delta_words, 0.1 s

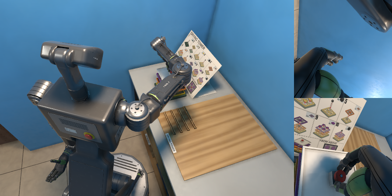R 154 858 942, -1 100 0, 97 1 -25, 20, tips 15 28 124, 23 63 125, 6 62 125, -10 43 56, -22 41 51. L -580 1154 403, -34 -75 -57, 7 -62 78, 96, tips 15 12 123, 21 -106 124, 4 -106 125, -13 -107 122, -28 -104 102. Base. Camera 1854, -1 77 64, 100 1 0

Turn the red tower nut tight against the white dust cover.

R right 0 cw 16 tipright 1 close 15t502512497i499495498m500495498r500499500l500500500 L right 0 tipaway 0 B500500500
